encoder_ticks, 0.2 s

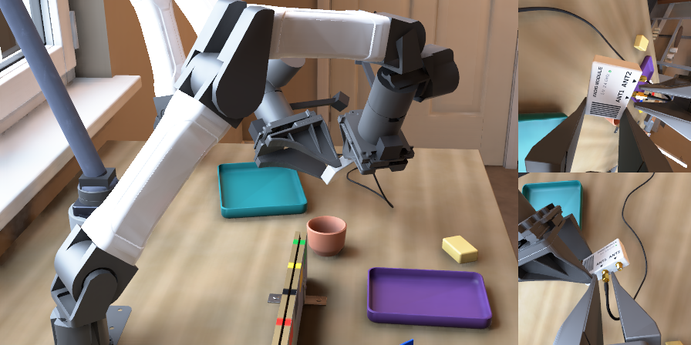R joints 36 43 56 75 62 106, 383 78 110, -21 42 -88, 93 37 -4, 18. L joints 37 -16 150 -2 78 -109, 351 90 76, 46 -60 -65, 28 -60 75, 44. Camera 344 -998 538, -9 91 -40, 100 9 -3
2456,2542,2691,2902,2758,3251,18,2464,1862,3757,2027,2931,807,44

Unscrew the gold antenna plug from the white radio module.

2456,2548,2680,2911,2756,3273,18,2464,1862,3757,2027,2931,807,34
